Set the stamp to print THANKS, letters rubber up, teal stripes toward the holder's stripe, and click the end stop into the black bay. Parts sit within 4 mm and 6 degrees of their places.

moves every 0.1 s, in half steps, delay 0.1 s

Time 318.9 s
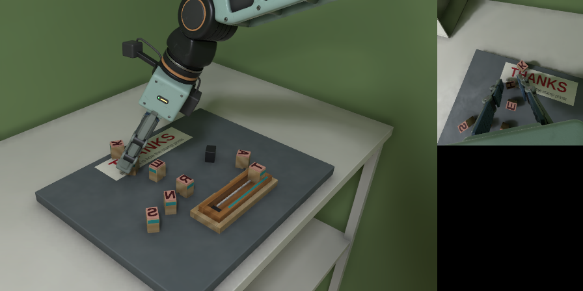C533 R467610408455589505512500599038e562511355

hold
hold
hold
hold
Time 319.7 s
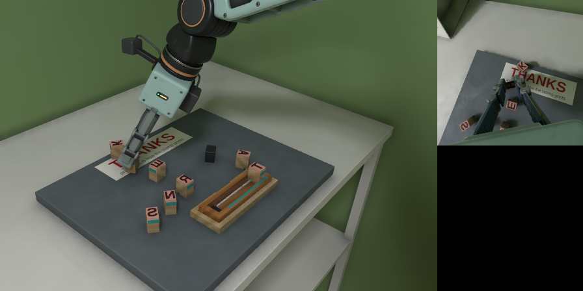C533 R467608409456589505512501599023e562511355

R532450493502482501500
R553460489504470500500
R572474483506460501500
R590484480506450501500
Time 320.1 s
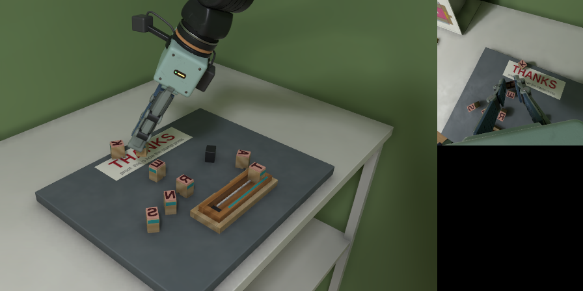C533 R474598407455589502499498600023e570505354

R598494478508444502500
R599498476507442504500e586526499
R599500476507442504500e581530496
R598502478507444504500
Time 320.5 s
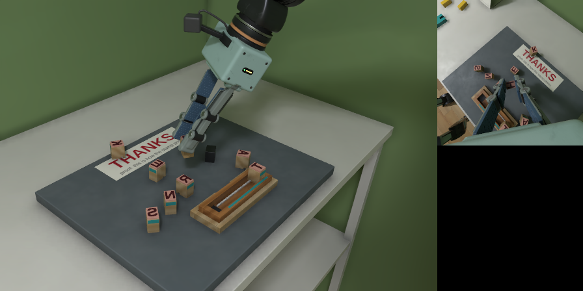C533 R495596402455588489460490591023e589507354

R590504480505450503500
R575506481505458503500
R556508486503466502500
R534508492502480501500
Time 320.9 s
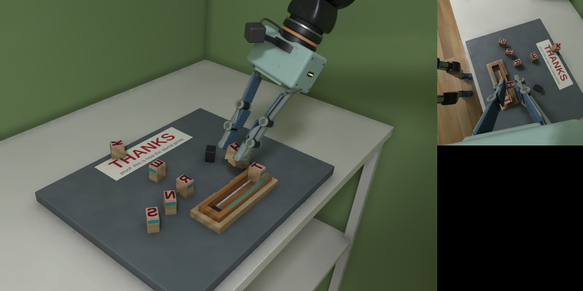C533 R514596398458588478430484569023e603511352

R518508497500490500500
R508504498500496500500
hold
hold
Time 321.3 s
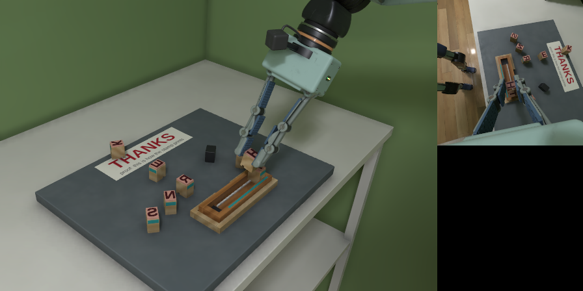C533 R519597397459588474423482562023e605513352

R500510500
R502520501
R501524503
R501524503
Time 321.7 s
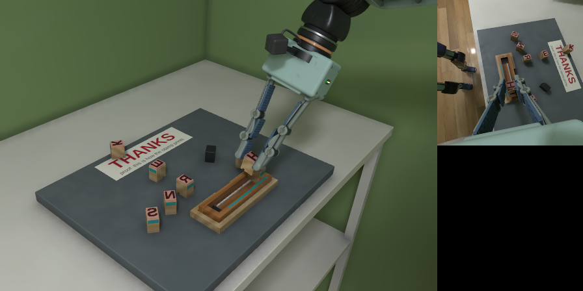C533 R519599397460588474423483562023e605514352

R501520503
R502514501
R502510501
R503508499
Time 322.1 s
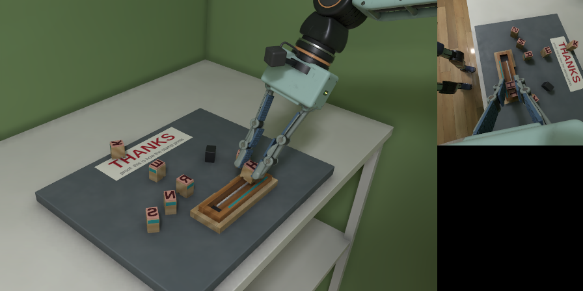C533 R519604397459588474423483562023e605516353

R503506499498500499500
R503504499496500495500
R499506502493500489500
R498508503487498483500
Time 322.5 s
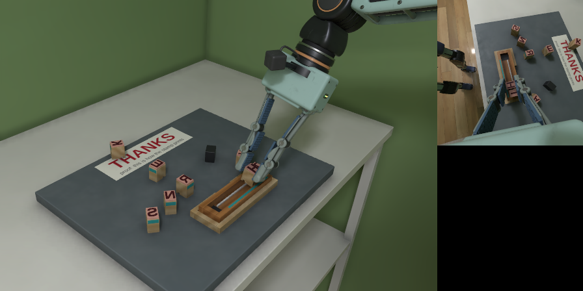C533 R520605397460588473423484562023e604517353

R497510505487500483500
R499510506489500487500
R500504504495500493500
R501504503
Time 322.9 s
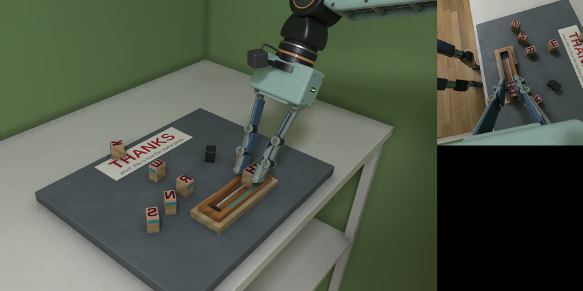C533 R519607398471589465422499562023e593520357

R502504501
R500506500
hold
hold
R500504500500500500515
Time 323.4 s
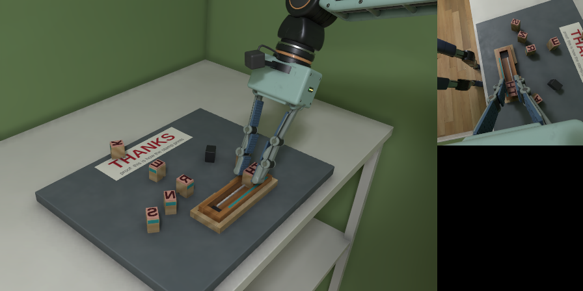C533 R519607399472589465422500562023e591520357

hold
hold
hold
hold
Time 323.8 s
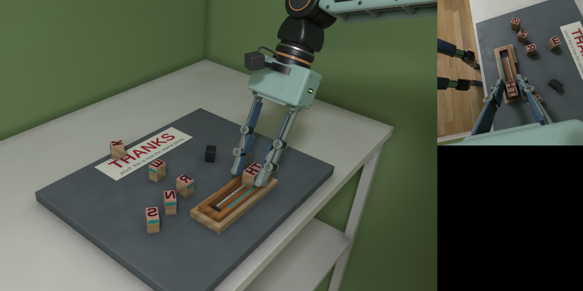C533 R519608399472589465422500562038e591520357

hold
R499492502
R500476500
R499460502502500504500e515486495
R499452506510500510500
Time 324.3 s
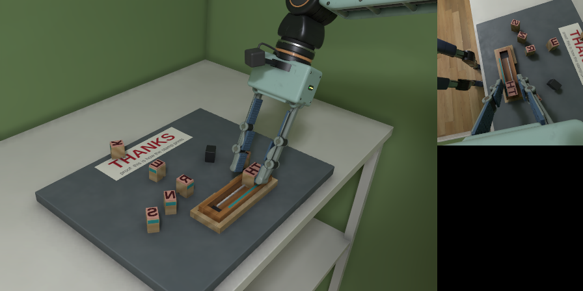C533 R519604399471589465422499562038e593518356

R498462515524498518500
R497480526543496525500
R496494535563494518500
R496498544582492501500
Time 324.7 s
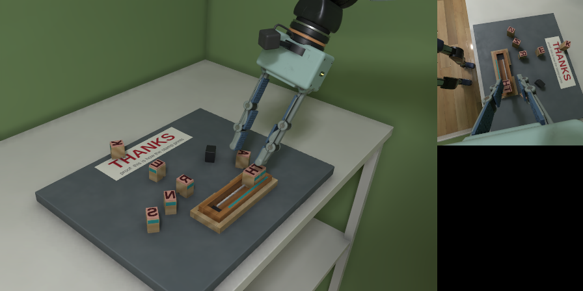C533 R518598402461590481422479559038e603512352

R494502543583488476500
R493504537569486452500e374372471
R494504535550488441500e343414484
R498504536529492438500
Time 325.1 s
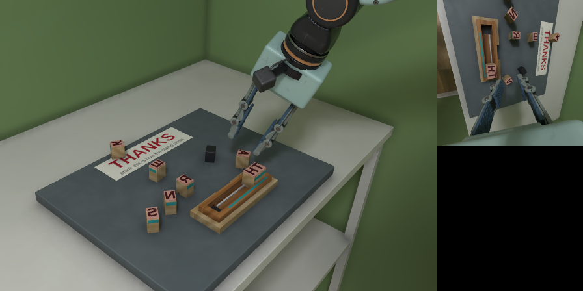C533 R518599411475592530412465533038e595489344

R502504529512496447500
R499508518503498463500
R499508509499498478500
R500502504499500490500
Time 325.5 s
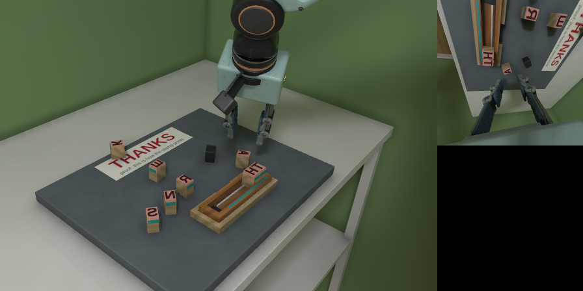C533 R518601416507591542403496525038e572487345

R502500501
hold
hold
R500516500
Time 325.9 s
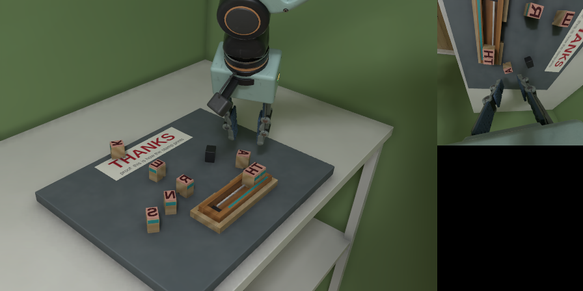C533 R518601417511591541403500525038e570489346

R498532499
R498536499
R498530499
R500522500
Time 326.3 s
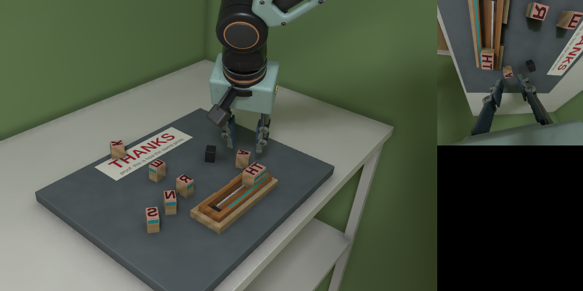C533 R518607417511591541403500525038e568492348

R500516500
R500508500
hold
hold
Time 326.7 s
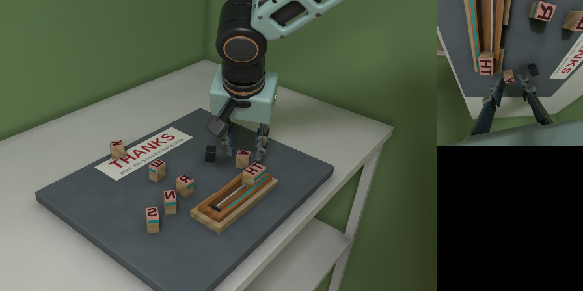C533 R518610417511590541403500525038e568493348

R500500500500500500462
hold
hold
hold
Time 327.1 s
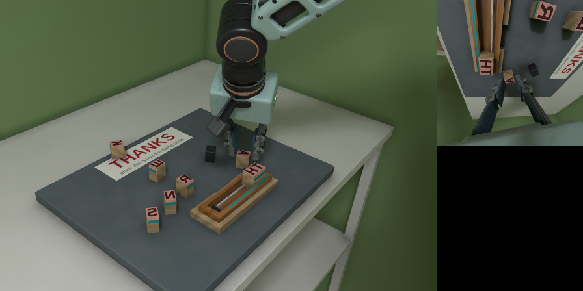C533 R518610417511590541403500525024e568493348

hold
hold
R500492500
R500480500
R499464497501504503500e514484492
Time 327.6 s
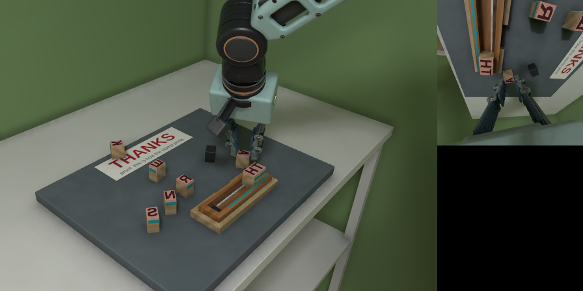C533 R518609417511590541403500525023e568493348

R499452497502510508500
R502450497503522518500
R499458490504538532500
R499474486503552543500
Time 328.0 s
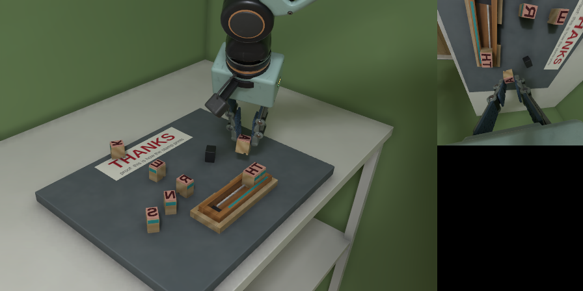C533 R518600416508590542406493533023e572487345

R498488483500562553500
R499496481496570560500
R499496481489572560500e539482483
R498496480482572559500e544490491
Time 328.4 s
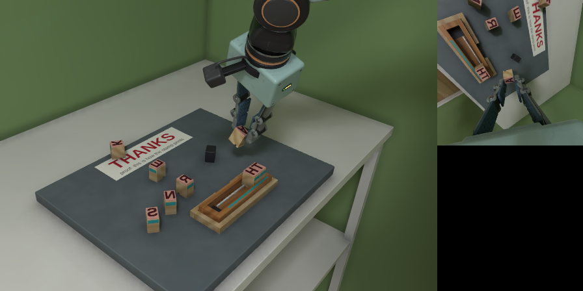C533 R517596413493590542440462570023e578480340

R498498480474572557500
R498500480469572554500
R500500479464572551500
R500500479459572548500
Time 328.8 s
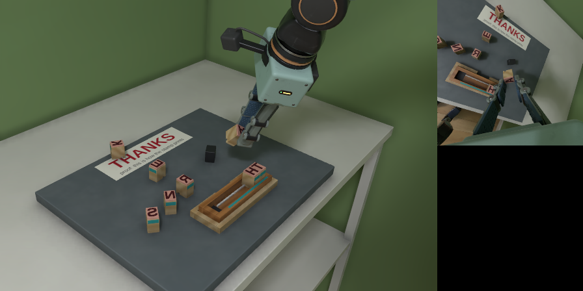C533 R517596408475590535504465593023e587478338

R499500481455568543500
R498500480449570537500
R499500478445570531500e537532512
R499502478442572525500e525530512
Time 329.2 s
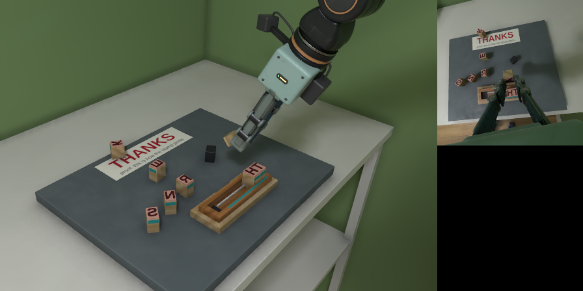C533 R517595404462590522560506580023e597483339

R500502479440568516500
R499502481438568511500
R499504478437570505500
R499504478439570497500
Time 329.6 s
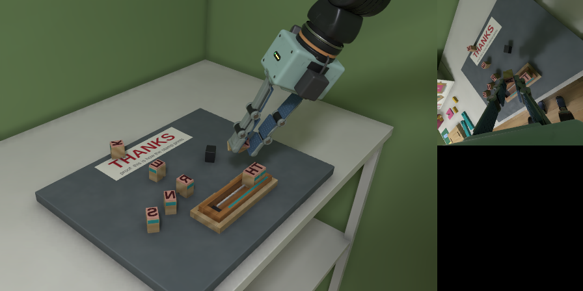C533 R516595399456590503587542526023e599488342

R500504479439570490500
R501502482443564486500
R500504484454552483500e465508512
R500504488467538486500
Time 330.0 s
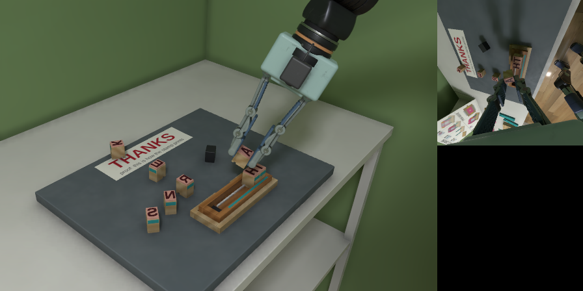C533 R516596395457589484586534461023e591489345

R501506494479526488500
R502504497490514494500
hold
hold
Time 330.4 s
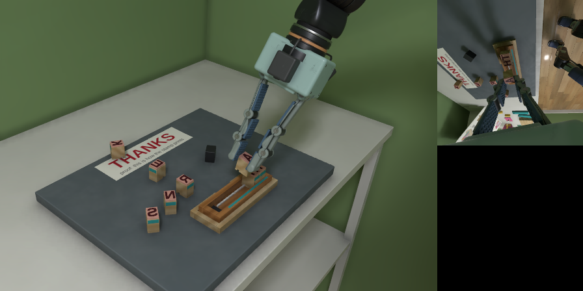C533 R516597393461589477577518439023e587490346

R500500500
hold
R500504500
R499514502
R499522502
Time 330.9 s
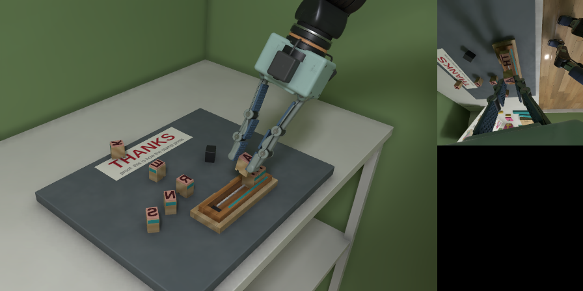C533 R516597393461589477577518438023e587491346

R499526502
R502522501
R502516501
R502512501
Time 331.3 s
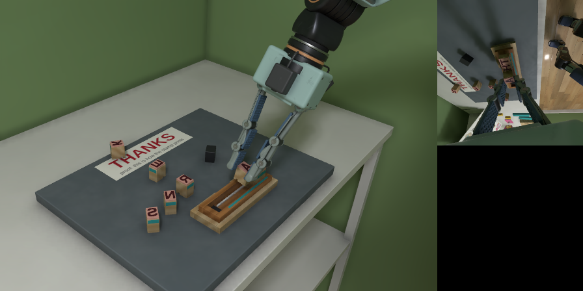C533 R516602393461589476577518438023e586493348

R500510500
R501506498498500499500
R504504498
R502504501495500493500
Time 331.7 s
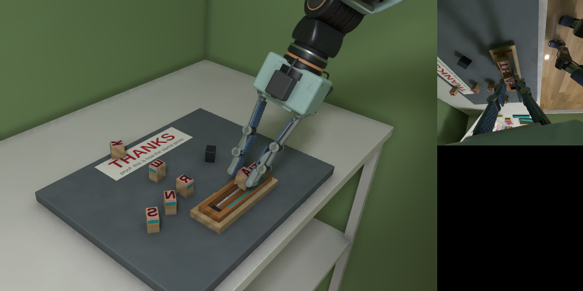C533 R517604393461589476577517438023e586495349

R498506503489500487500
R497508505485500482500
R498510508487500483500
R500508507493500489500
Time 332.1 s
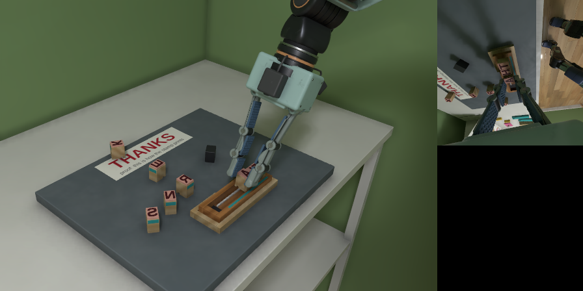C533 R516605394468590469578506438023e580498351

R500506504
R501504503
R502506501
R500504500
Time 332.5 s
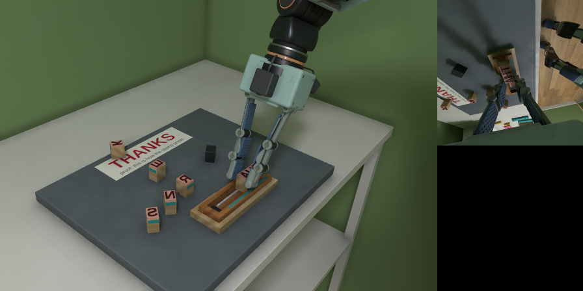C533 R516607395473590466578500438023e576501353

hold
hold
R500504500500500500511
hold
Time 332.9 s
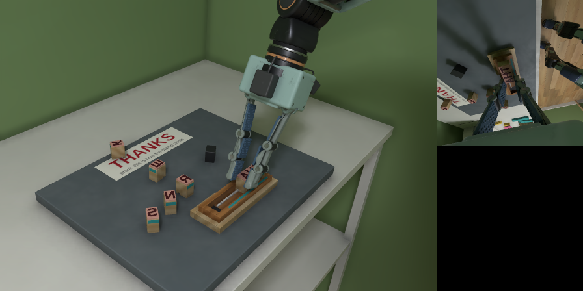C533 R516607395473590466578500438023e576501353

hold
R500498500
R500488500
R500474500
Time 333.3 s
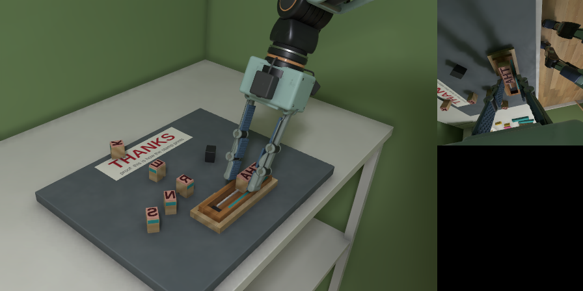C533 R516607395473590466578500438034e576502353

R490462497501506498500
R474454492505516496500
R447462484510532490500
R415482472515554481500e443428454
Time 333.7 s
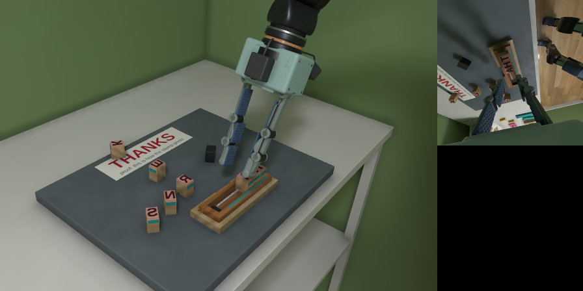C533 R512599394472592471572500431034e575495350

R396500464517566475500
R395510463515566474500
R413514471510556478500
R439516481507540483500
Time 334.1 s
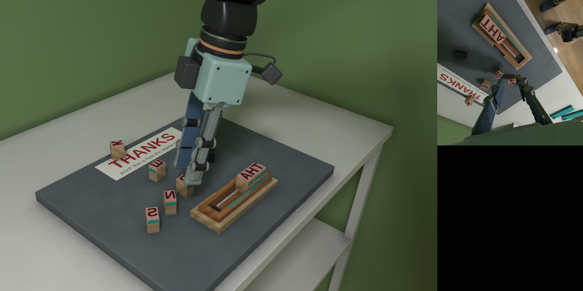C533 R491599386481598493533499406034e557482339

R472512493505520491500
R489504496502508497500
R498500499500502500500
R500500500
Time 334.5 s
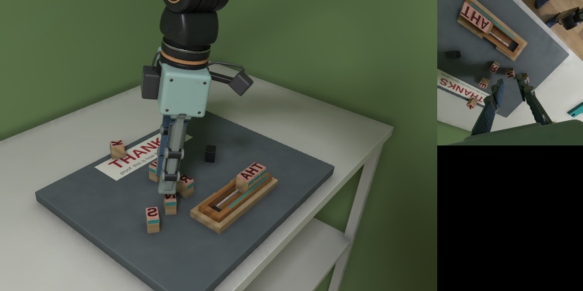C533 R485601384487599498520500402034e545482334

hold
R500508500
R498522499
R498530499497500501500
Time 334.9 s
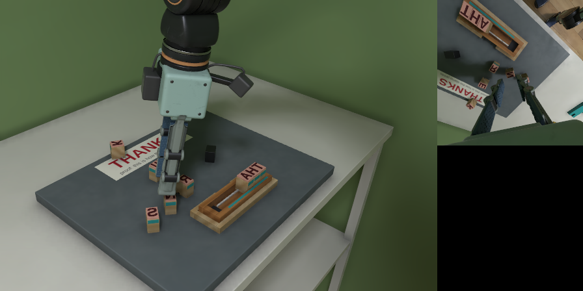C533 R485603384486599498520500402034e545482335

R498532499
R500526500
R500520500
R500510500
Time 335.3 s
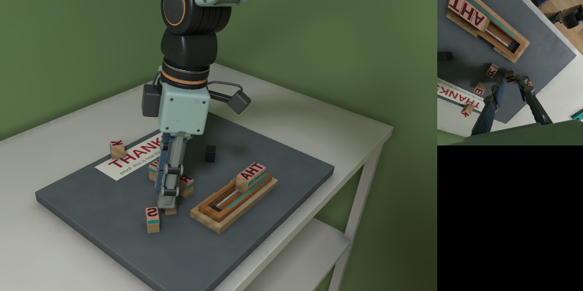C533 R485609384486599496520499402034e544486337

R500504500
hold
hold
R500500500500500500466
hold
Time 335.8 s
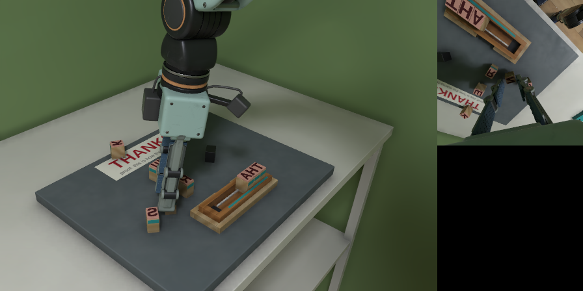C533 R485610384486599496520499402034e543486338

hold
hold
hold
hold
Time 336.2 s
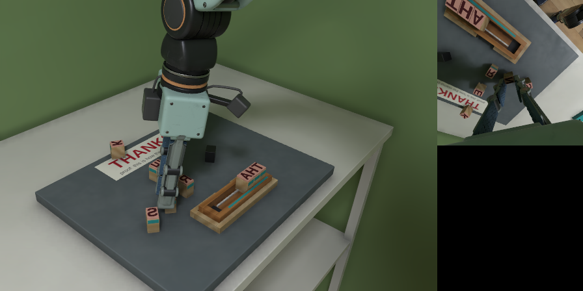C533 R485610384486599496520499402023e543486338

R500498500
R500486500
R503472499
R515456502503490502500
R531450506505476503500e545468494
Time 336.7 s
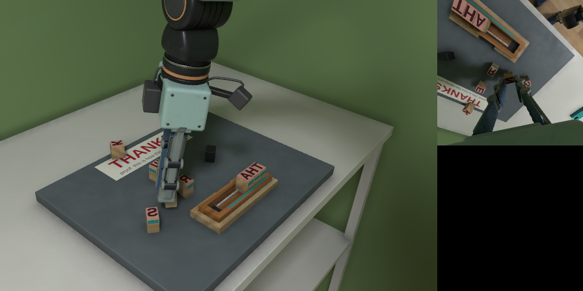C533 R486606384486599497521500402023e544484336

R560454511508456507500
R587466517511440509500
R597480516513432510500
R589494514514436508500
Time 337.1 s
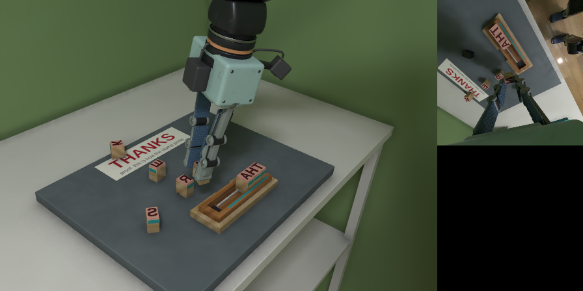C533 R503596387480598499559511420023e564476335

R566504513511452504500
R540508507507472504500
R517508503502488501500
R506504501501496498500
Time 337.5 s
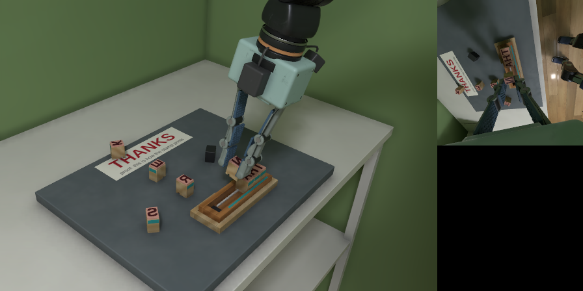C533 R513597389477597500576518438023e573475336

hold
hold
R500508500
R501518498499502502500
